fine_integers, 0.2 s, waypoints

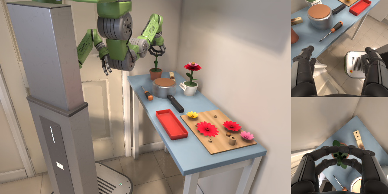R 674 -95 185, 33 9 -94, 18 -98 -2, 0, tips 18 -8 130, 18 5 130, -18 14 131, -18 -14 131. L 365 37 150, -1 -69 -73, -100 0 2, 126, tips 18 74 147, 18 -74 147, -18 -74 147, -18 74 147. Base. Camera -639 -762 644, 76 44 -48, 51 -86 2
67357,-9505,18508,-30268,-2720,-5327,0,1842,-815,13026,1842,483,12994,-1842,1381,13082,-1842,-1430,13109,36470,3719,14987,17835,-17628,6878,12610,1842,7401,14657,1842,-7408,14653,-1842,-7408,14653,-1842,7409,14653,0,0,0

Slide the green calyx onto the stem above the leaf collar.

67338,-9484,17528,-30262,-2719,-5359,0,1842,-685,12951,1842,197,12931,-1842,999,12874,-1842,-1036,12951,36455,3713,14992,17842,-17636,6871,12610,1842,7402,14656,1842,-7410,14652,-1842,-7410,14652,-1842,7410,14653,-2,4,1
